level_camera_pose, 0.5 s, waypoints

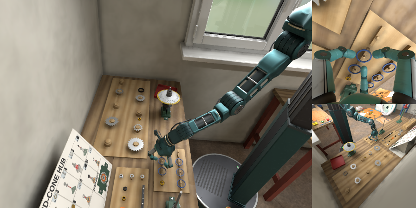R 126 885 578, 0 100 0, 100 0 -1, 45, tips 0 -31 137, 27 15 137, -27 15 136. Base. Camera 914, 7 66 75, 99 -11 0
R532721394500600500600500499045t500500500i500500500m500500500 B500500500

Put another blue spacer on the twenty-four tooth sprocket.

R532724394500600500600500498044t500502500i498499500m502499500 B500500501
